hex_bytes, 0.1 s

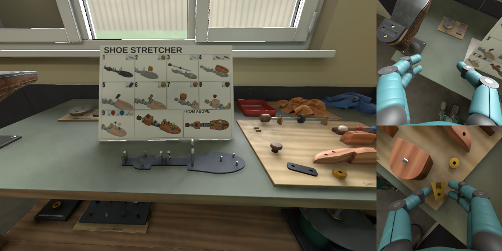R 611 214 239, -26 93 28, 75 1 66, 35, tips 0 -26 145, 12 25 147, -12 25 147. L -395 -6 263, -23 79 58, 93 0 37, 69, tips 0 44 145, 12 -43 147, -12 -43 147. Base. Head -7 28. Camera 253, 0 46 89, 100 0 0

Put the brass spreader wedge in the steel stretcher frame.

800800800800800800C978008158008007EE8008007EE800800800800800800800728800800800800800800800800800800800800800800
